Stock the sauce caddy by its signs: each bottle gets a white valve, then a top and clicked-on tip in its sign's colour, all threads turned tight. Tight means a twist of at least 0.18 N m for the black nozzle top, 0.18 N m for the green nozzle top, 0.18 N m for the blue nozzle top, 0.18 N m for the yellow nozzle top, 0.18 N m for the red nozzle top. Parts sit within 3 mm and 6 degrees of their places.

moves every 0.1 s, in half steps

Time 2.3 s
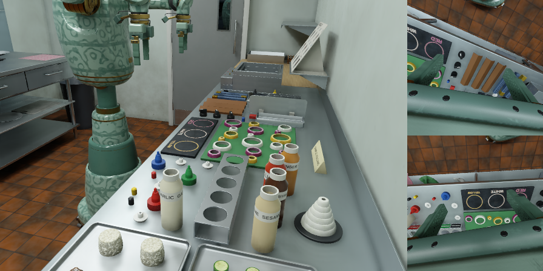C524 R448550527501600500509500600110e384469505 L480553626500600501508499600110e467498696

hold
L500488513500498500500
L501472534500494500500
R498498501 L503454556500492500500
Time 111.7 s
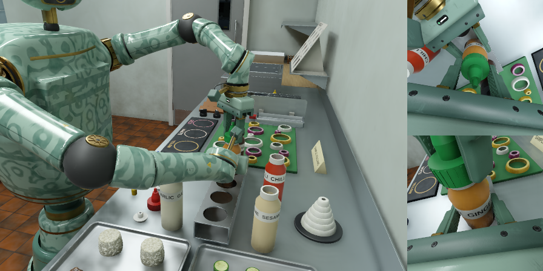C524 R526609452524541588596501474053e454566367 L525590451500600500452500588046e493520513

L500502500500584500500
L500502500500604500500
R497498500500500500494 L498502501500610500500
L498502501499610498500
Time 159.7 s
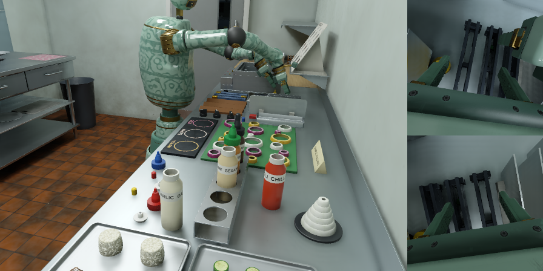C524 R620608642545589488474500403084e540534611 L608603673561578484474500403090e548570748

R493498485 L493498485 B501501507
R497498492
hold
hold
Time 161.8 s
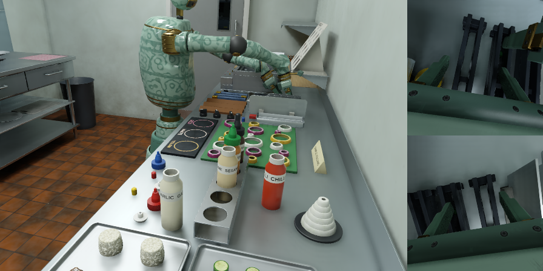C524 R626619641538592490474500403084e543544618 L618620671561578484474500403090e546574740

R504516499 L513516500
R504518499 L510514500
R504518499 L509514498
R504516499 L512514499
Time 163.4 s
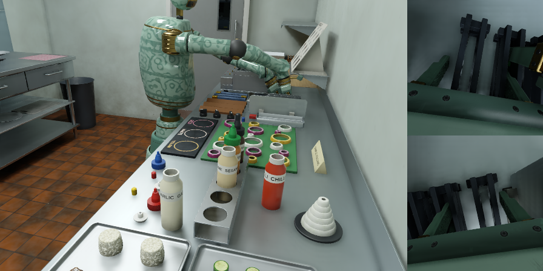C524 R626624641538592490474500403084e543548619 L625627669561578484474501404090e544573732

R494498502 L503500498
R495500504
hold
R497498502 L502494499
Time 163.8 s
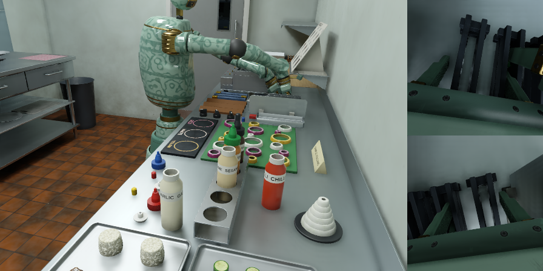C524 R626623641538592490473500404084e543548619 L625627669561578484474501404090e544573731

R497492502 L502488499
R497488502 L502484499
R495486504 L499482498
R492484503 L497480500
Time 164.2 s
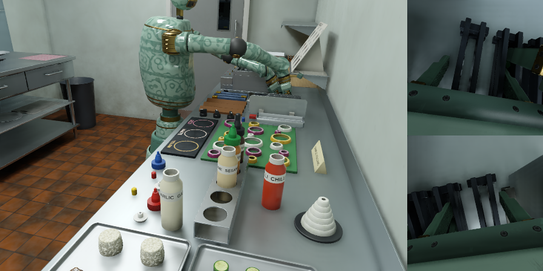C524 R626621641538592490474500404084e543546618 L625625669561578484473501404090e544573732

R492484503 L497478500
R492484503 L496478501
R491482504 L494478502
R491482504 L493478500
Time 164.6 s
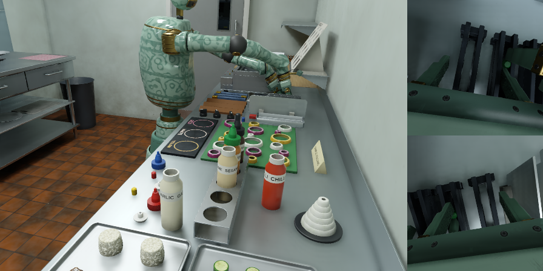C524 R625617641538592490474500404084e542543616 L624622670561578484473501404090e545572735

R490482503 L494478499
L497484500
hold
R497500502
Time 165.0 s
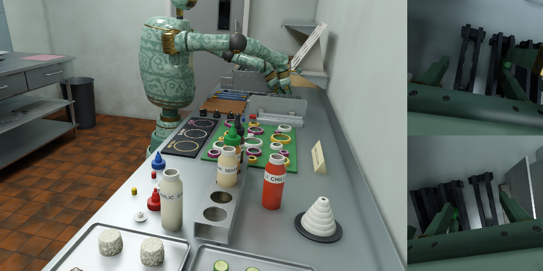C524 R624615641538592490473500404084e542541615 L623619670561578484473501404090e546572736

hold
hold
R495500504 L499496498
R494500505500498503500 L497496500498498501500
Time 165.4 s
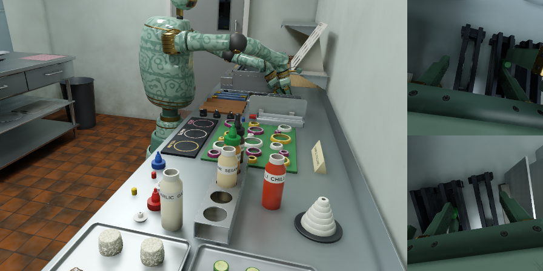C524 R624615641538592490473500404084e542541615 L623619670561578484473501404090e546572736

R491502504501498504500 L494494499500498503500
R486502505500498507500 L491494502501498504500
R482502506503498510500 L488494501500500507500
R480500507504498512500 L487494503500500510500
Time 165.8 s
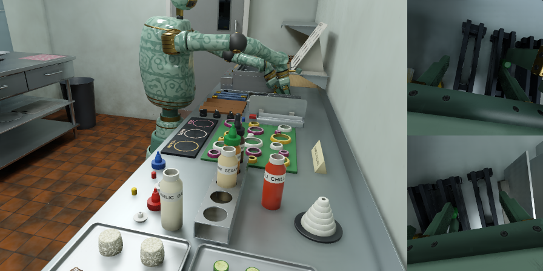C524 R622615642534593491473500404084e542540615 L621619670557581485473501404090e546571736

R480502507504498512500 L485492504502498509500
R478502507503500513500 L482492503502498509500
R476502508503498513500 L481492505501498512500
R474502509504498515500 L479494506503498513500
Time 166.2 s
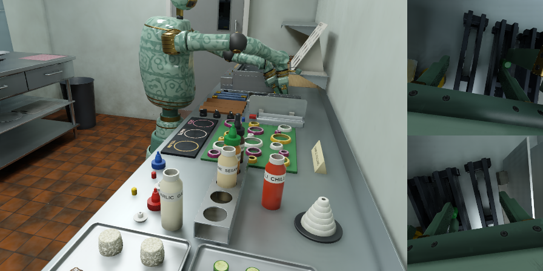C524 R618615643527596493473500404084e542540615 L617619671551585487473501404090e546571737

R474502509504498515500 L479494506503498513500
R474502509504498515500 L481494505501498512500
R476502508504498515500 L481494505501498512500
R476504508504498515500 L481494505501498512500
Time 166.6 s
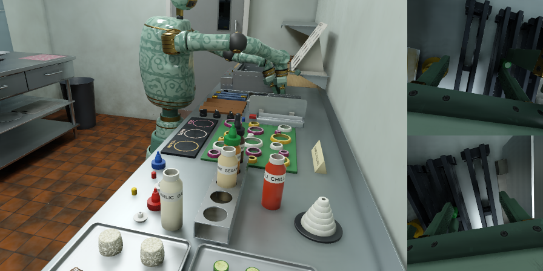C524 R614616644518598495473500404084e542540615 L613619673542590489473500404090e546570737

R477502510503498513500 L482494503503500510500
R479502509503498513500 L485494504502500509500
R482502506503498510500 L488496504500498507500
R485502507503498508500 L491496502499498506500
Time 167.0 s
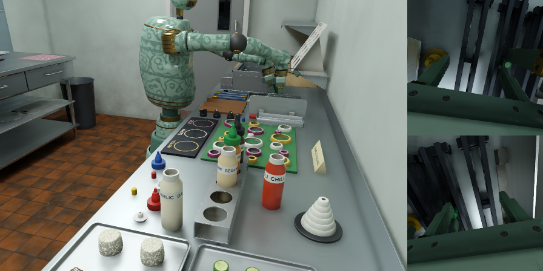C524 R610616645510599497473500404084e542541616 L609618673535593490473500404090e547569737

R486502505502498506500 L493496500501498504500
R489502506502498506500 L496496501
R492500503501498504500
hold
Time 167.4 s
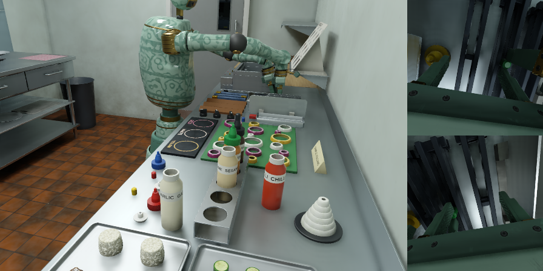C524 R609616645508600498473500404084e542541616 L608618674533594491473501404090e547569736

R495500504
hold
hold
R494502505501498504500 L500498500500498503500
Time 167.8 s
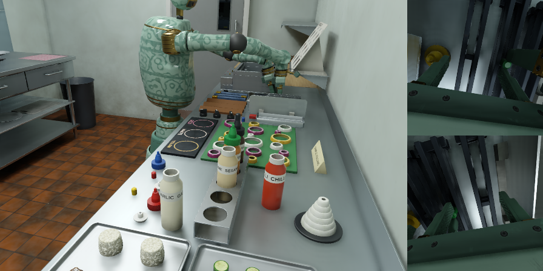C524 R609616645507600498473500404084e542541617 L608618674533594491473500404090e547569736

R494502505502498506500 L499498498501498504500
R494504505502498509500 L499498498502498506500
R494504505503498510500 L499498498500498507500
R494504505503498510500 L499498498500498507500
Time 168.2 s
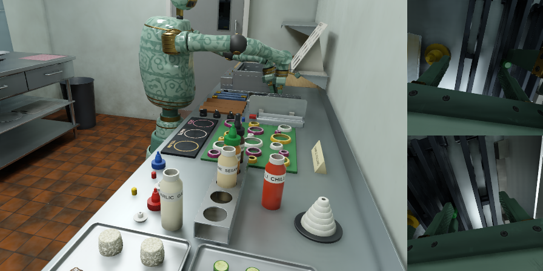C524 R609617645503600499473500404084e543543619 L608618674528596493473500404090e547568734

R494504505503498508500 L500498500501498504500
L500500500
R494504505
L502502499
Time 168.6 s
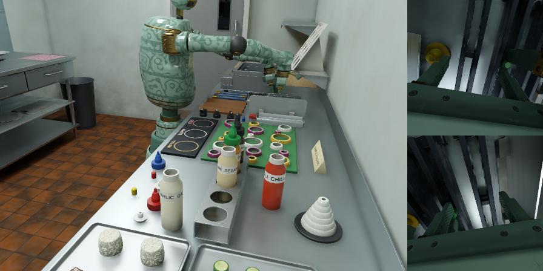C524 R609617645500600500473500404084e543544621 L607618674526596493473500404090e546567733

R495504504
R495504504 L502504499
hold
R496504505
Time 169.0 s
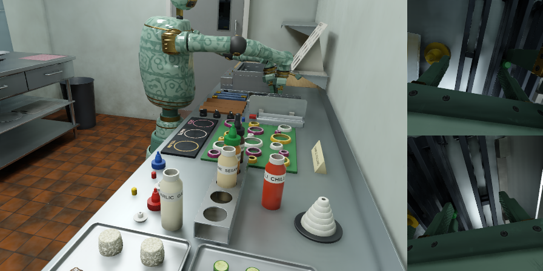C524 R609618645500600500473500404084e543544621 L607619674526596493473500404090e546567733

R498504504 L499502498
R501502504 L497502500
R502502503 L496502501
R504500499 L491502502
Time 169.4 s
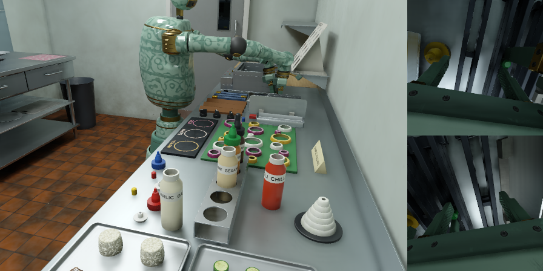C524 R609618646499600500474500404084e543545622 L607619674526596493474500404090e546568734

R506498498 L490502503
R504496499
hold
hold
hold
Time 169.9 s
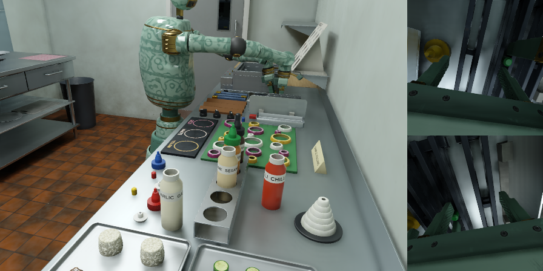C524 R610618645499600500474500403084e543546624 L606619674526596493474500403090e546569735

hold
hold
L497498502
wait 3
R500488500 L485482507
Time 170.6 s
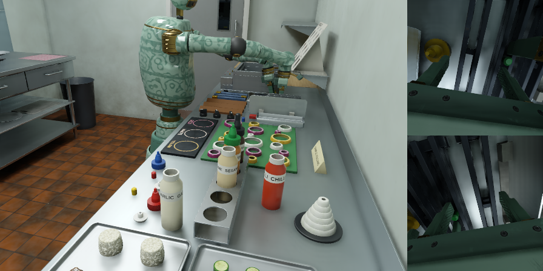C524 R610618645499600500474500403084e543546624 L606619674526596493474500403090e547569735

R503476500500500500460 L469466509
R502468503499500498460 L452460509500500503500
R497472510498500497460 L435464507501500504460
R492482529498500491500 L415470504503500508460e507492535
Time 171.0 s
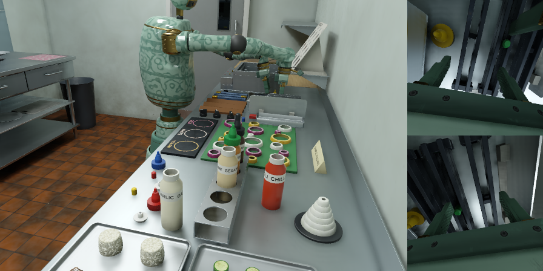C524 R610613646500600499474500403084e543543623 L597612676525596493474500403070e548569742

R486492548497500487500 L404478503503500510464
R485500557497500490500 L404492503503500510500
R490504550498500491475 L416510506502500509500
R496504531 L441526505
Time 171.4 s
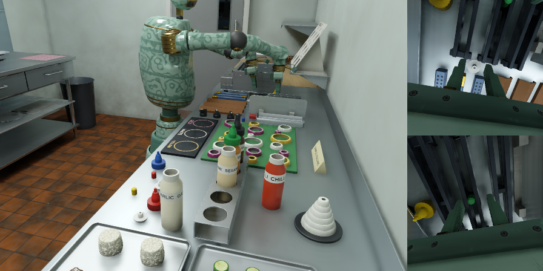C524 R608612657508600498474500403036e543539623 L578610676520598494474500403034e548569748

L465532504
L483522501
hold
hold
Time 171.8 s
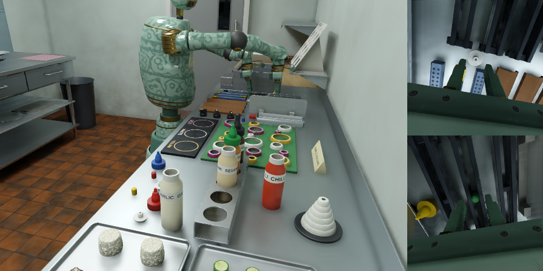C524 R608613658509600498474500404036e543539623 L573615677519598495474500403034e547571749

L500500500
R498502501 L500502500
R498512501 L500516497
R498522501 L502532496
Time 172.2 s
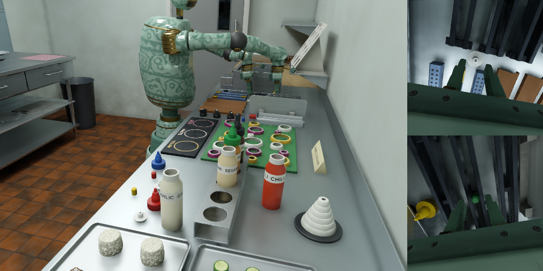C524 R608614658509600498474500403036e543540624 L574617677519598495474500403034e547572749

R500524500 L502538496
R500520500500500500471 L503536498
R498512501 L502532499
R498504501 L502528499
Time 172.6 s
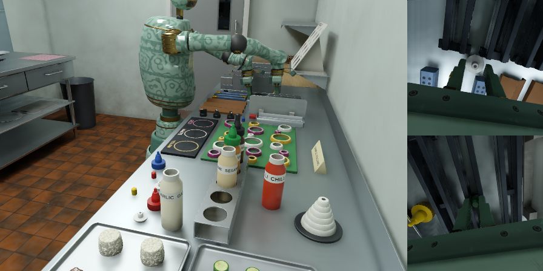C524 R608618658509600498474500404015e544542624 L574625676519598495474500403034e545577748

L503518500
hold
L500498500500500500500
L498498501500500500476
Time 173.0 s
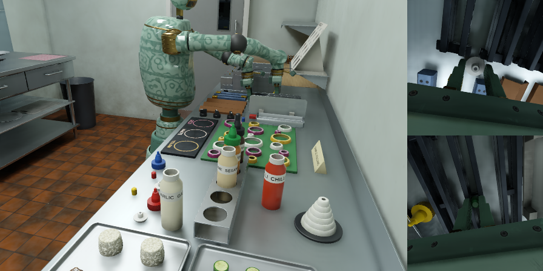C524 R608618658509600498474500404015e544543624 L575627676519598495474500403034e544578748

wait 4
L500498500500500500496
hold
hold
L499500498
R498498501 L499496498
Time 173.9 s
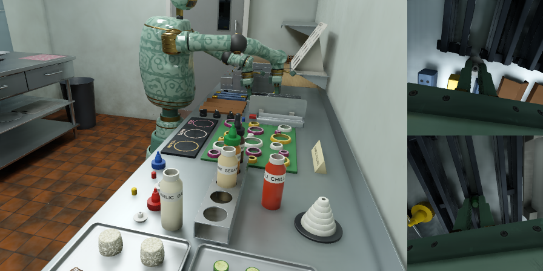C524 R608618658509600498474500404015e544543625 L575626676519598495474500403013e545578748

R498476501 L500474500
R500446500 L498446501
R500416500 L488426501
R499400498 L477418503
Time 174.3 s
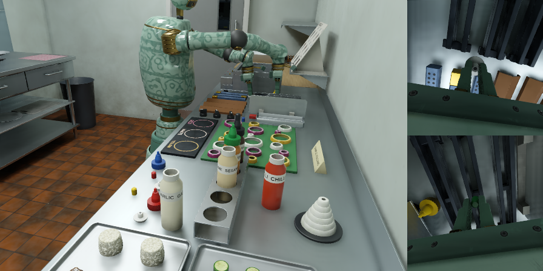C524 R608608658509600498474500403015e543536623 L574617676519598495474500403013e547572749

R499394498 L449426506
R500396500 L425438507501500502500
R498414501 L424454506
R498438501 L441468505
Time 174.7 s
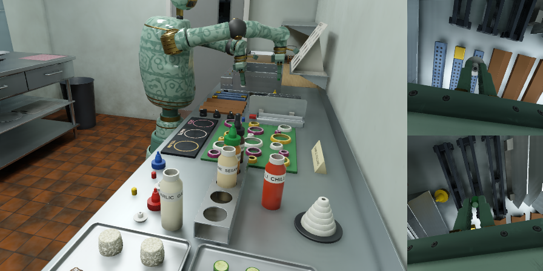C524 R608587658509600498474500404015e541525623 L561603677519598494474500403013e550562751

R500468500 L467484503
hold
L497500500
hold
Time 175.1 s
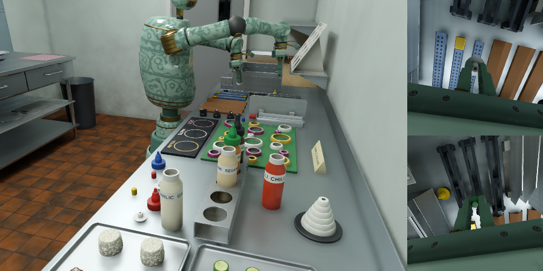C524 R608583658508600498474500403015e541523624 L557602677519598495474500403013e551559751

hold
hold
B500499500
B499495499
B498489499
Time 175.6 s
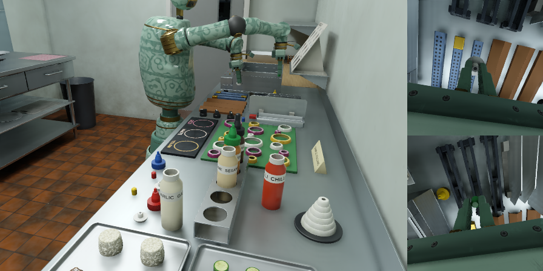C524 R608583657508600498474500404015e540523623 L557602676518598495474500403013e551559750

R498498497 B496482498
R498498497500500500500 B495476497
B494471496
B493466496
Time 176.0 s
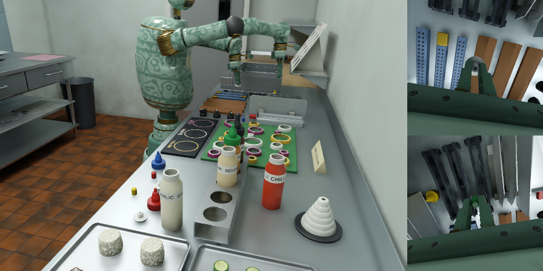C524 R605583645508600498473500404015e537523613 L554602664518598495473500404013e549559740

B492461496
B491456495
B490453495
B490450494
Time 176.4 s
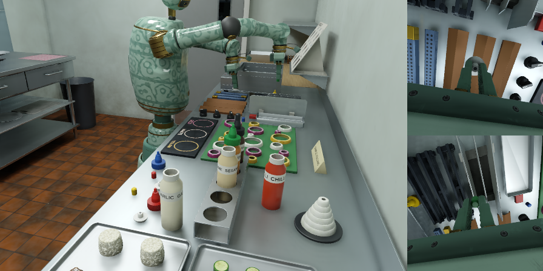C524 R599583624508600497471500404015e531523595 L548602644518598494472500404013e544559721

B489447494
B489446494
B488443494
B488443493
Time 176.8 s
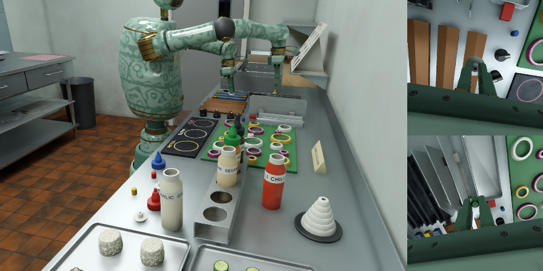C524 R591583598508600497470500405015e523523570 L541602620518598494470500405013e538559697

B488443493
B488444493
B488445494
B489447494
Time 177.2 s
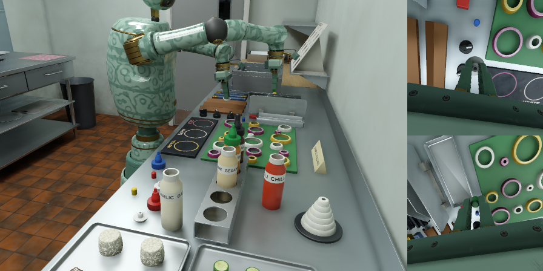C524 R582583572508600497468500405015e514523546 L532602595518598494468500405013e531559672

B490450494
B491453494
B491457495
B492462496
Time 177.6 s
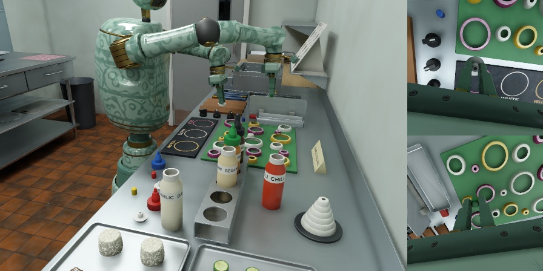C524 R575583551508600497466500406015e506523525 L526602574518598494466500406013e526559651

B493466496
B494472497
B495477497
B497483498
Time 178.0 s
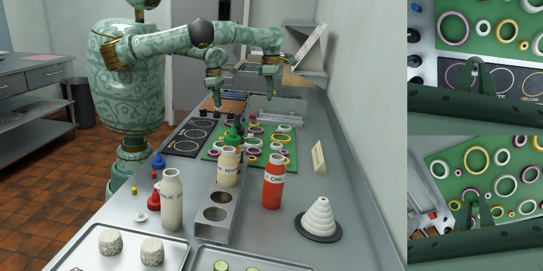C524 R570583539508600497465500406015e500523512 L521602563518598493466500406013e522559638

B498489499
hold
B499496499
B500492499
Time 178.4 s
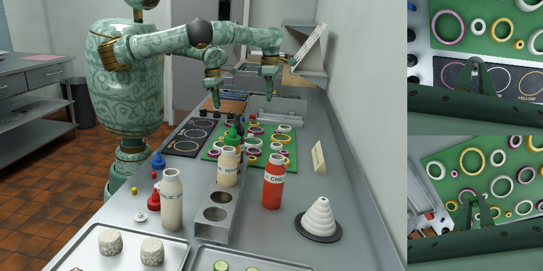C524 R569583537508600497465500406015e499523509 L520602561518598493465500406013e521559634

B500484498
B499477497
B499470496
B499464496
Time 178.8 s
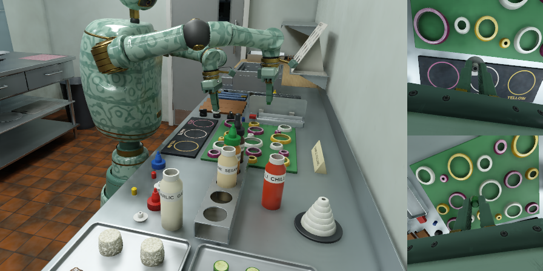C524 R567583525508600497464500407015e497523499 L518602549518598493464500407013e519559625

B498459496
B498454495
B498449494
B498445493
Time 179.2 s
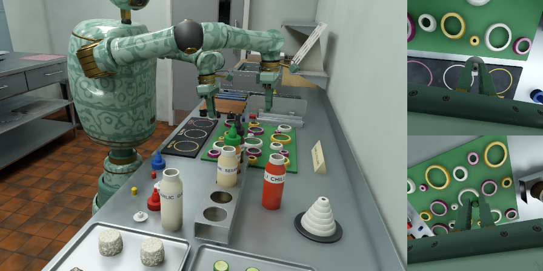C524 R562583503508600497463500407015e492523480 L513602527518598493463500407013e516559604

B497442493
B497441493
B497438492
B498438492
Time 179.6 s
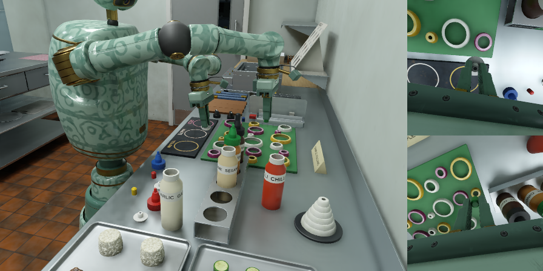C524 R555583474508600497461500408015e484523453 L507602500518598492461500408013e511559578

B498439493
B497440493
B497442493
B498443493
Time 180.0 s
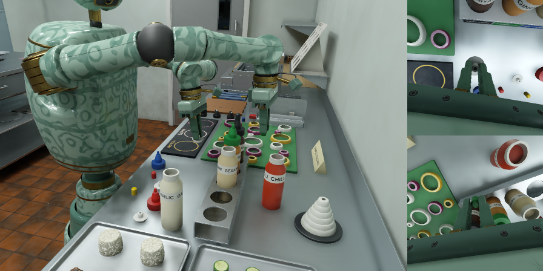C524 R547583447508600496459500409015e476523427 L500601474518598492459500409013e506559551

B498448494
B498452494
B498457495
B498462495
